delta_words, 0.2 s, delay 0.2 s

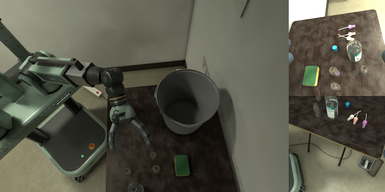R -420 732 -155, 67 64 37, 50 -3 -87, 126, tips 0 -75 146, 12 74 147, -12 74 147. L -112 715 179, 20 57 -80, -97 25 -6, 124, tips 0 71 146, 12 -70 147, -12 -70 147. Camera 1066, -7 89 46, 100 8 0

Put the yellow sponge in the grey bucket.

R right 0 L right 34 down 54 near 7 ccw 17 tipleft 4 close 22t500484504i500514503m500514503
